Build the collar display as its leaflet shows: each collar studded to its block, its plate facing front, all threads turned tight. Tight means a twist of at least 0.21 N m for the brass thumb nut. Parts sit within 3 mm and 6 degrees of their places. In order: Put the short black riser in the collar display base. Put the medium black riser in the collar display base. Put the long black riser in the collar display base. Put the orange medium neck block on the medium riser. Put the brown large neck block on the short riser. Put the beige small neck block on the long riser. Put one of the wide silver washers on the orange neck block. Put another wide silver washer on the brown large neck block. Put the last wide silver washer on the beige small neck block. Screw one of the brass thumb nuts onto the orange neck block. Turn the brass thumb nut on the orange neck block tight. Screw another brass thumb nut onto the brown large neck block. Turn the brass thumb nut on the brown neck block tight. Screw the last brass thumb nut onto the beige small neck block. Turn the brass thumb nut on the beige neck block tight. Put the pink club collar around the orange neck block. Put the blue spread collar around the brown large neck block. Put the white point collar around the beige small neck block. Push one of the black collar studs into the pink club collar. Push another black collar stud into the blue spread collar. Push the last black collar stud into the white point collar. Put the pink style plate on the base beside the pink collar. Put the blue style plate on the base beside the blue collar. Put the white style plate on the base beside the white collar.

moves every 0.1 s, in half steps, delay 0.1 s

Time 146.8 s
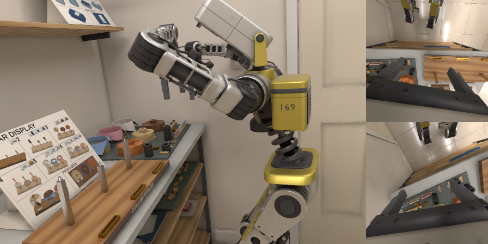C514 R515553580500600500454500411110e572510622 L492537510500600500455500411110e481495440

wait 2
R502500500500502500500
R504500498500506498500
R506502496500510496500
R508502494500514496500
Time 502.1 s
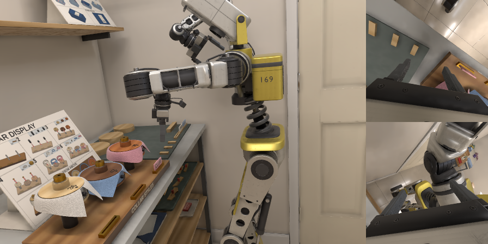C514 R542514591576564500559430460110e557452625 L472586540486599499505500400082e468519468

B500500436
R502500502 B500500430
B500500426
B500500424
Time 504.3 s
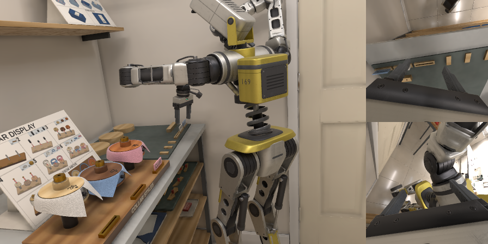C514 R581514596559564452520430432110e615452612 L494586600489599508441500419082e446519549

L498502576500482500500
L498502596500478500500
L498502606500476500500
L496502608500476500500e550502569
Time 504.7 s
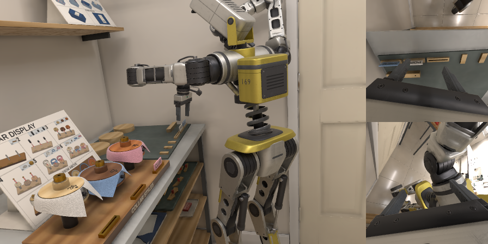C514 R581514596559564452520430432110e615452612 L493586618488599506453500412082e451520560

L496502610502476500500e556502567
L496500608502476500500e564506566
L498502604502476500500e572510564
L500508596502480502500e580512561
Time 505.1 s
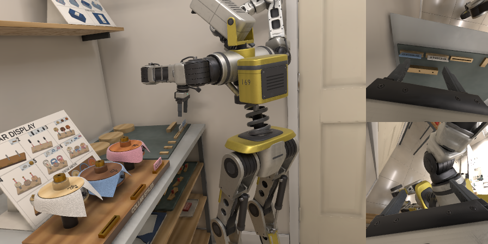C514 R581514596559564452521430432110e615453612 L493586642487599503471499404082e464522575

L500522562502488502500
L498534526502494500500
L496526506
L500510502
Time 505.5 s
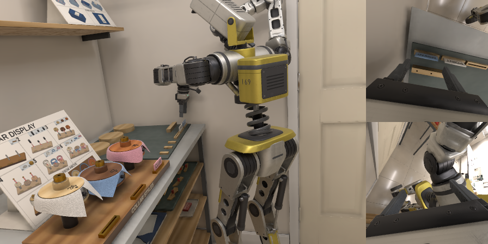C514 R581514596559564452520430432110e615453612 L493592653487599502479499402082e477525584

hold
hold
hold
L498500500
hold
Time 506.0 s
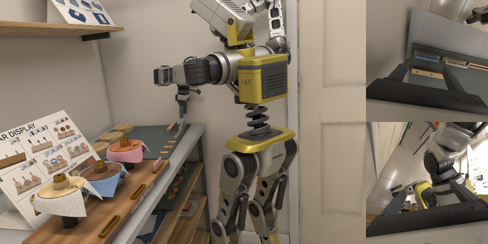C514 R581514596559564452520430432110e615453612 L493592653487599503479500402082e477526584

L500512500
L502526502
L502536502
L502536502
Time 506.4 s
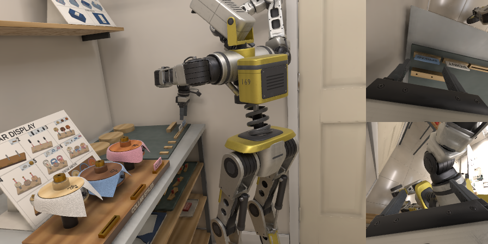C514 R581514596559564452520430432110e615453612 L493596653487599503479500402082e478528584

L500534500
L500528500
L500516500
hold
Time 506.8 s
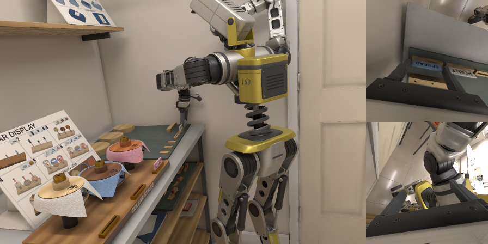C514 R581514596559564452520430432110e615453612 L493603653487599503479500402082e479532585

hold
L500500500500500502460
L500500500500500502460
L502500500500500500490
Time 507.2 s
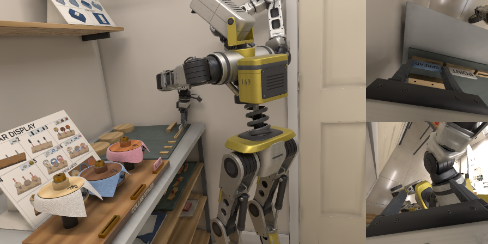C514 R581514596559564452520430432110e615453612 L493603653486599503479500402071e480532585

L500500500500500500490
L500490500500500500490
L500472500
L491454490
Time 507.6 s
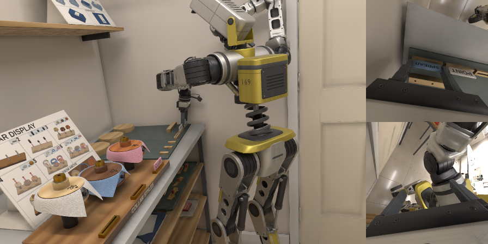C514 R581514596559564452520430432110e615453612 L493601653486599503479500402071e479532585

L476442471500502500500e453460477
L461444452500504498500e431458456
L448460435498504498500e425470442
L440474425498506500500e424480432
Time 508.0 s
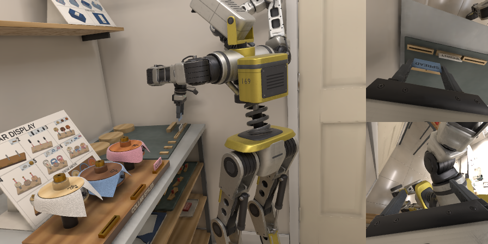C514 R581514596559564451520430432110e614452612 L487590646487599504477501403071e470524580

L437478424498506500500e430482428
L437478422498506500500
L437476422500506500500
L437476422500506500500
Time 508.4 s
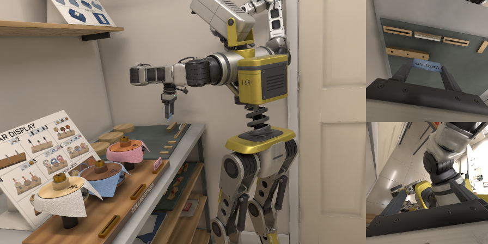C514 R581514596559564451520430432110e615453612 L473585629486599504472500404071e454520564

L437478424498506500500
L437478424498508500500e465484412
L437478424498508500500e471486410
L437478424498506500500e479486411
